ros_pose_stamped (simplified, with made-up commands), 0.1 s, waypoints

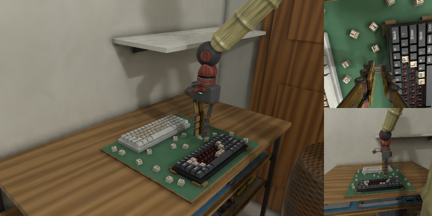R 449 244 67, 0 1 -100, -99 -12 0, 14. Camera -173 912 512, 73 -57 -37, -61 -79 2
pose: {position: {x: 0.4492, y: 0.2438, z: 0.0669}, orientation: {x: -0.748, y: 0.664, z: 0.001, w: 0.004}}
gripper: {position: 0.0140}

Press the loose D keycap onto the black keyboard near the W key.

pose: {position: {x: 0.3701, y: 0.3176, z: 0.0781}, orientation: {x: -0.741, y: 0.671, z: 0.002, w: -0.002}}
gripper: {position: 0.0110}
